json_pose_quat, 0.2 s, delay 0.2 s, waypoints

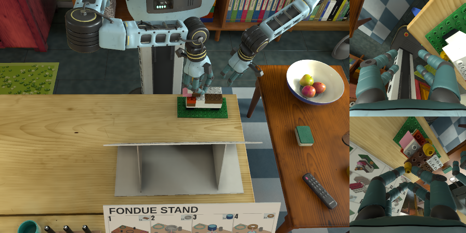R 387 28 165, 18 11 -98, -53 85 0, 9, tips 19 -12 130, 19 13 130, -19 5 127, -19 -5 128. L 285 195 80, -18 -12 -98, 53 -85 0, 40, tips 19 28 131, 19 -28 131, -19 -28 131, -19 28 131. Base. Camera 1024 -238 1001, -54 16 -83, 23 97 4
{"right": {"position": [0.387, 0.028, 0.165], "rotation": [0.100, -0.275, 0.956, 0.029], "gripper": 0.009, "thumb": [0.019, -0.012, 0.130], "index": [0.019, 0.013, 0.130], "middle": [-0.019, 0.005, 0.127], "ring": [-0.019, -0.005, 0.128]}, "left": {"position": [0.285, 0.195, 0.080], "rotation": [0.031, 0.955, 0.274, -0.105], "gripper": 0.040, "thumb": [0.019, 0.028, 0.131], "index": [0.019, -0.028, 0.131], "middle": [-0.019, -0.028, 0.131], "ring": [-0.019, 0.028, 0.131]}, "base": [0.000, 0.000, 0.000]}

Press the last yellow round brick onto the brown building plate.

{"right": {"position": [0.387, 0.028, 0.160], "rotation": [0.100, -0.283, 0.953, 0.029], "gripper": 0.000, "thumb": [0.019, 0.007, 0.120], "index": [0.019, -0.018, 0.112], "middle": [-0.019, -0.016, 0.115], "ring": [-0.019, 0.015, 0.115]}, "left": {"rotation": [0.028, 0.956, 0.274, -0.101]}}
